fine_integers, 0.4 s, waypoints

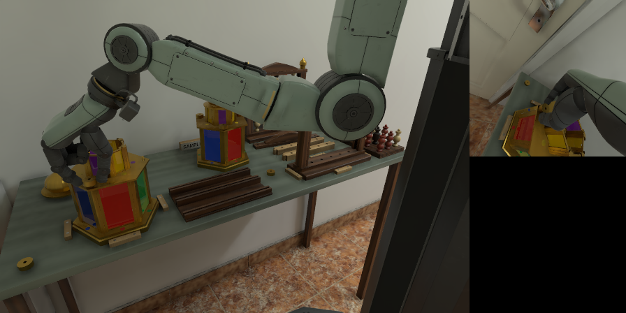R 551 45 155, 8 -19 -98, 93 37 0, 11, tips 19 33 149, 21 76 150, 8 52 85, -13 50 75. Base. Camera 201 469 423, 14 -89 -43, -99 -15 -1
55114,4471,15518,16618,24559,-1753,1147,1883,3346,14880,2105,7581,15038,813,5225,8513,-1343,4980,7524,0,0,0

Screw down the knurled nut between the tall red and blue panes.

55115,4471,15521,16622,24549,-1743,509,214,3865,14883,3726,7064,15044,811,5218,8472,-1341,4978,7490,-4,0,4
